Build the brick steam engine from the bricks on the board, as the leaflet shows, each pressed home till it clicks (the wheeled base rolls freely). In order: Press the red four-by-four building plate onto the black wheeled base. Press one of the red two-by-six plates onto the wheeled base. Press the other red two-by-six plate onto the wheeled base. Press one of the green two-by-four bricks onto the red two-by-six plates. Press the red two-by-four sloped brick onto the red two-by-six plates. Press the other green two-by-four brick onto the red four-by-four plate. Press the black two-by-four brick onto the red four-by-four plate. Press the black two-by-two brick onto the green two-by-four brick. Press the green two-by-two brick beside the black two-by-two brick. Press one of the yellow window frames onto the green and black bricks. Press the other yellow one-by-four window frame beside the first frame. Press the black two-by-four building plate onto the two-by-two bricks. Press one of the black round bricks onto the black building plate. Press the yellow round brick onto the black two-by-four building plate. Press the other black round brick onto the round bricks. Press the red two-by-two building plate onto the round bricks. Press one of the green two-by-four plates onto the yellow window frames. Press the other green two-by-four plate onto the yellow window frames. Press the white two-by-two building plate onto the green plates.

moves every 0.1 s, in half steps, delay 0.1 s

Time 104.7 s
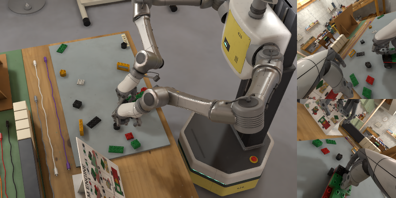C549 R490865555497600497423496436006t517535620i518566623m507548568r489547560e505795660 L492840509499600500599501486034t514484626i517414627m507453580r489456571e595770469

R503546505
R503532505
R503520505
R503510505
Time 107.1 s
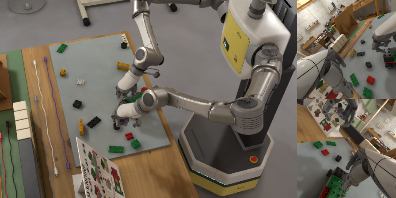C549 R491860555498600498427497432007t517534623i518567624m507547579r489543571e505791661 L491841509499600500599501486034t514484626i517414627m507453580r489456571e596770469

R500500504500446500500t501505500i500495500
R499500503502436499500t500503499i500497499
R498500504501432497500t501510496i502490495m500500498r500500498
R499498503501434497500t500501500i500499500m500500501r500500499
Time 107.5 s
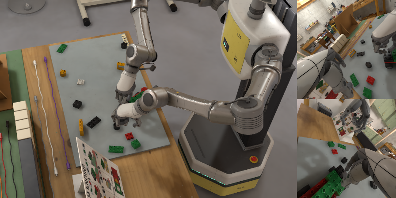C549 R490861555499600499460499408000t518539622i519561623m507547580r489544572e505787665 L491841509499600500599501486034t514484626i517414627m507453580r489456571e596770469

R499498503500436500500t500505499i501495498m500500499r500500499
R498496501500440500500t499498502i499503502m499500501r500500501e502490477
R498496501500438500500
R502500503502434499500
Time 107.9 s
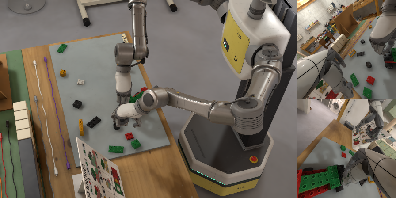C549 R490861555499600499505499400000t518542622i520559623m507547579r489544571e506778662 L491841509499600500599501486034t514484626i517414627m507453580r489456571e596770469

R503500505502432499500m500500501
R504500502501436497500
R504498502502446499500
R502500503502458499500
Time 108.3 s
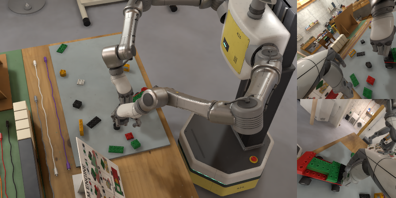C549 R490861555500600499550499413000t518541623i519560624m507547580r489544571e505792657 L491841509499600500599501486034t514484626i517414627m507453580r489456571e596770469

R502500503502470499500
R502502503503482501500
R502506503503492501500
R499508503
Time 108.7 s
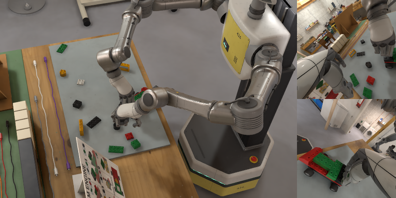C549 R490862556500600500566500425000t518541623i519560624m507547580r489544571e506796651 L491841509499600500599501486034t514484626i517414627m507453580r489456571e596770469

R501510502
R502512503
R502514503
R501520502
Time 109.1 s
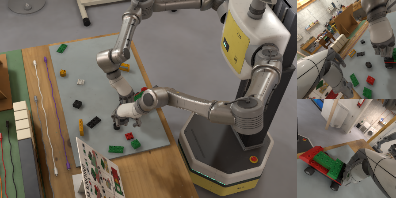C549 R490863556500600500566500425000t518542622i519560623m507547580r489544571e506798650 L491841509499600500599501486034t514484626i517414627m507453580r489456571e596770469

R501526502
R503528501t499497502e501514487
R504530502t499500501i500498499m500500499r500500499
R504530502t500506500i501494498m500500496r500500497
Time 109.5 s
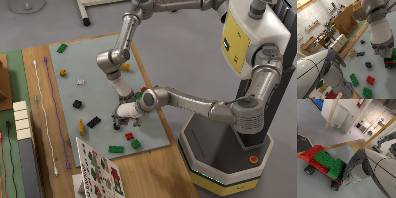C549 R489864556500600499566500425000t519542619i520558622m507547580r489544571e506798650 L492841509499600500599501486034t514484626i517414627m507453580r489456571e596770469

R502530503t500512498i502489495
R504522502t501516496i503484491m500500497r500500497
R504510502t501516496m500500497r500500497
R504500502t501515497m500500497r500500497
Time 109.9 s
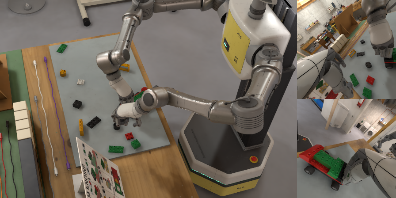C549 R489865556500600500566500425000t519545618i520556621m507547575r489544567e506798650 L491841509499600500599501486034t514484626i517414627m507453580r489456571e596770469

R504494502t501513497i503486492m500500497r500500497
R504490502t501511497i502489494m500500497r500501497
Rt500508498i502491496m500500497r500501497
Rt499495503i499504502m500500503r500499506
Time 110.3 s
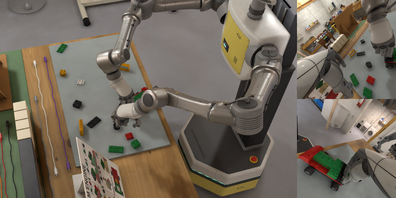C549 R490864555500600500566500425000t519546620i520556622m507548571r489545563e506797650 L491841509499600501599501486034t514484626i517414627m507453580r489456571e596770469

Rt499495502r500500507
Ri499503501m500500507r500499506
Rm500500502r500500503
Rm500500502
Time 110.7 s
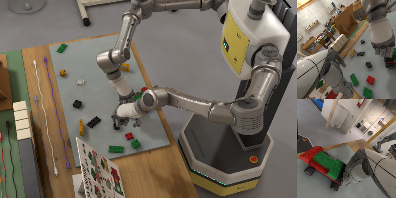C549 R490863556500600500566500425000t518541622i519560624m507547577r489543570e506797650 L491841509499600500599501486034t514484626i517414627m507453580r489456571e596770469

R502498503m500500502
R503498505
Rm500500502
hold
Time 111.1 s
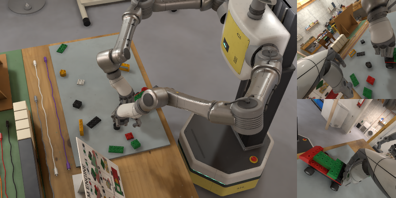C549 R490863556500600500566500425000t518541622i519560624m507547579r489543571e506797651 L491841509499600500599501486034t514484626i517414627m507453580r489456571e596770469

hold
R502488503t500498500i500502499
R502476503t499495500i499505499
R501462502
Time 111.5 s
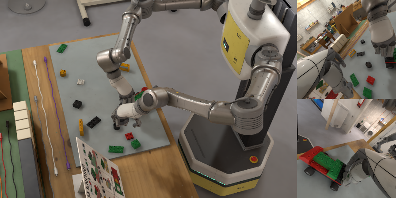C549 R490862556500600500566500425000t518540622i519561624m507547580r489543571e506797651 L491841509500600500599501486034t514484626i517414627m507453580r489456571e596770469

R501450502
R501428502
R502412503e501454494
R502410503e503452493
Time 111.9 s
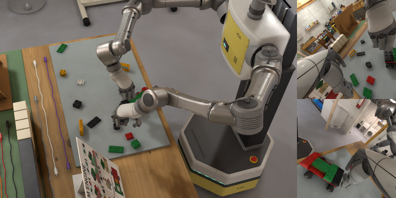C549 R490850556500600500566500425004t517536622i519565623m507547580r489543571e506792652 L491841509500600500599501486034t514484626i517414627m507453580r489456571e596770469

R502422503e503460491
R501442502
R501460502
R501480502
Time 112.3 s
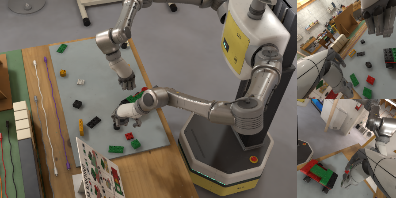C549 R490835556500600500566500425004t517536622i519565623m507547580r489543571e507782652 L491841509499600500599501486034t514484626i517414627m507453580r489456571e596770469

hold
hold
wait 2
B501499500
B506492500
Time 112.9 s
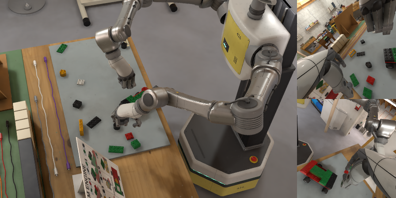C549 R490834556500600500566500425004t517536622i519565623m507547580r489543571e507781652 L491841509499600500599501486034t514484626i517414627m507453580r489456571e596770469

R502498503 B514480500
B523469500
B527464500
B525466500
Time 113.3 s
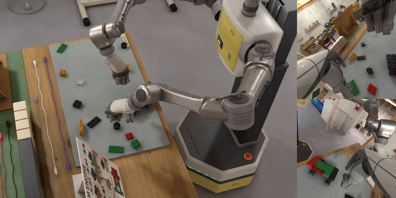C549 R481833563500600500566500425004t517536622i519565623m507547580r489543571e499781657 L482841516499600501599501486034t514484626i517414627m507453580r489456571e588770475

B517476500
hold
hold
hold
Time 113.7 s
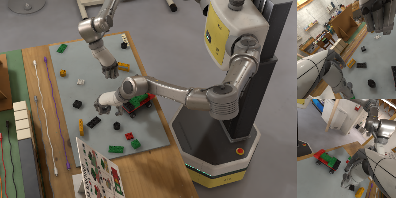C549 R473833569500600500566500425004t517536622i519565623m507547580r489543571e489781665 L474841522499600500599501486034t514484626i517414627m507453580r489456571e579770482

hold
hold
hold
hold
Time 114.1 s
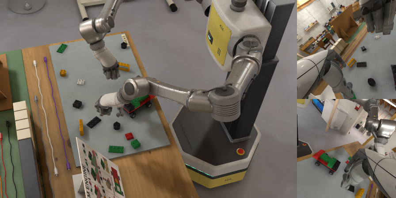C549 R472834569500600500566500425004t517536622i519565623m507547580r489543571e489781665 L473841522500600500599500486034t514484626i517414627m507453580r489456571e578770482

hold
hold
hold
R487510501500508500500t500497500i500503500 L517512496500492500500t501498498i500502498
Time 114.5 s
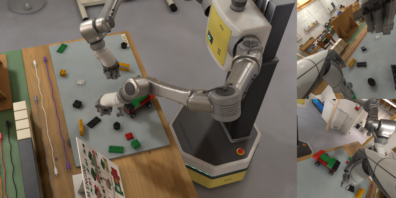C549 R473833569500600500566500425004t517536622i519565623m507547580r489543571e489781665 L474841522499600501599501486034t514484626i517414627m507453580r489456571e579770482

R470524498500518500500t499494500i499506500 L536528486500480500500t501496496i500505497
R453538494500532500500t499491500i499509500 L555546474500460500500t501496497
R441548493498546501500t499491500i499509500 L568558468499442498500i500504499
R432554494498560501500t499493500i499506500e497518507 L574564467499432498500i500504500
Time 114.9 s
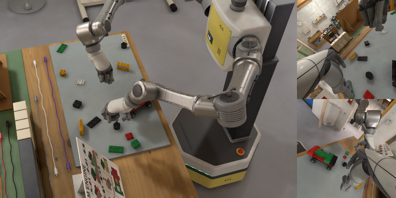C549 R465840567500600500552500415015t516529622i518573623m507547580r489543571e489784664 L482849518500600500600500507028t515480622i517419624m507453580r489456571e584774479

R428554496498568501500e498506504 L575562468500430500500t500499500
R432552494499570503500 L569558470500440500500t500497500
R434552493499568503500 L559554474499454498500
R434554493499566503500 L541544483499470498500t500500499
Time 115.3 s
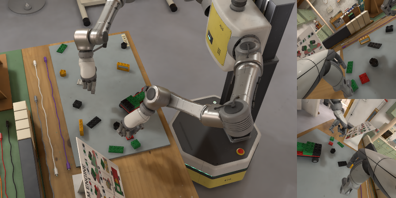C549 R450852566501600501506501400022t515524622i517577623m507547580r489543571e489786665 L497862511499600501586500551024t515478622i517423624m507453580r489456571e590782475

R434554493498562504500e505502468 L525532491499484498500t500498500
R439550494498552504500 L512516497499494498500
R450542496498540504500 L506504501
R466534498499524503500
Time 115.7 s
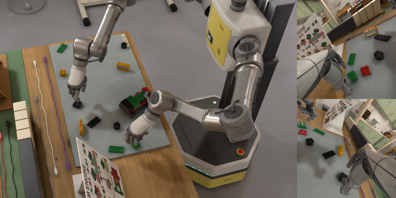C549 R436863564501600500465501406022t515524622i517577623m507547580r489543571e490786659 L502868508500600500580500560022t515476622i517423624m507453580r489456571e591786474

R479524501499512503500
R492514503499506503500
L501498502
hold
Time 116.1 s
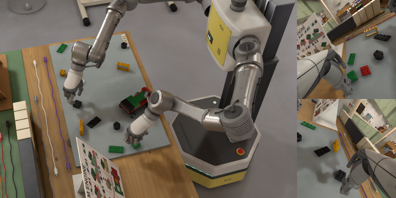C549 R432868563501600500457501410022t515524622i517577623m507547580r489543571e490790655 L502868508500600500580500560022t515476622i517423624m507453580r489456571e591786474

hold
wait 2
L500498504
hold
L500496504
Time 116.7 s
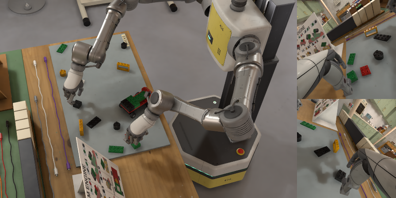C549 R432868563500600500457500410022t515524622i517577623m507547580r489543571e490790655 L502868508500600500580500560022t515476622i517423624m507453580r489456571e591786474

hold
hold
L501498502
R503504501t500504500i500497500
R501514502t501505500i501495500
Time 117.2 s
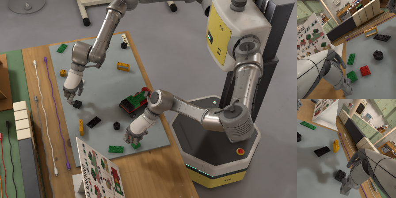C549 R432868563500600500457500410022t515524622i517577623m507547580r489543571e490790655 L502868509500600500580500560022t515476622i517423624m507453580r489456571e591786474

R502520503t501505500
R502520503t501505500i501495500
R504514502t501504500i500495500
R504510502t501504500i500495500
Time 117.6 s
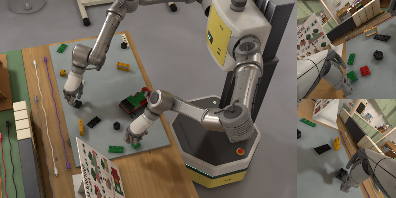C549 R432872563500600500457500410012t516530622i518571623m507547580r489543571e490793655 L502868509500600500580500560022t515476622i517423624m507453580r489456571e591786474

R504506502t501504500i501495500
R504504502t501504500i501495500
Rt501504500i501495500
Rt500501500i499500500
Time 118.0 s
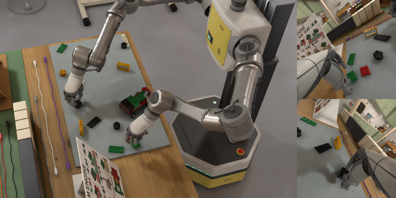C549 R432874563500600500457500410006t517534622i519565624m507547580r489543571e491794654 L502868509500600500580500560022t515476622i517423624m507453580r489456571e591786474

R502500503t500503499i500497498m500500499r500500499
Rt501506498i501494497m500500497r500500497
Rt500508498i501492497m500500496
R502486503t500508497r500500497
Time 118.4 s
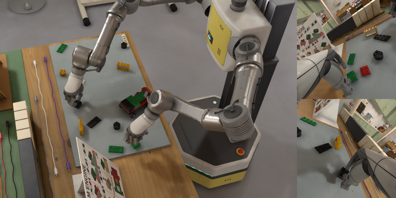C549 R432874563500600500457500410006t517534622i519565623m507547578r489543569e491794654 L502868509500600500580500560022t515476622i517423624m507453580r489456571e591786474

R504464502t500508497m500500497r500500497
R519438504500504500500t501508497m500500497r500500497e500448512
R549420506500510500500t500508497m500500497r500500497e502408522
R583428511501516502500t500508497m500500497r500501497e507396533
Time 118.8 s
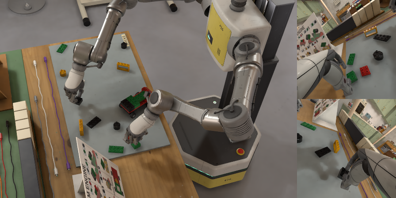C549 R436863563500600500454500411005t517535622i518565624m507547573r489543565e490782658 L502868509500600500580500560022t515476622i517423624m507453580r489456571e591786474

R614456514500518500500
R631482518499522498500t500508498m500500497r500501497
R636492519499524498500
R637494516499526498500
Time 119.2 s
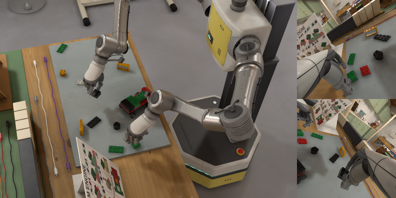C549 R458857566499600500442499418005t517535622i518565624m507547570r489545562e491770666 L502868509500600500580500560022t515476622i517423624m507453580r489456571e591786474

R637492514501526497500t500508497m500501498r500501499e500498507
R637492514501524497500e502492489
R636494515502522499500t500508497m500501499r499502499e504492476
R623496513502518499500t500508497e504496466
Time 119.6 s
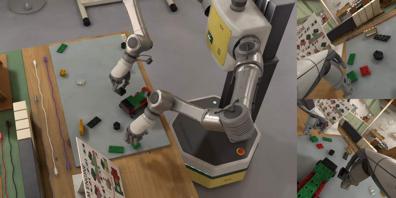C549 R487855569499600499428499430006t517535622i518565624m507548568r489546561e491770670 L502868509500600500580500560022t515476622i517423624m507453580r489456571e591786474

R605498511502514499500t500508497e503500465
R580504510502508499500t500507498e505502463
R552512507502504499500t500507498
R528514503t500507498
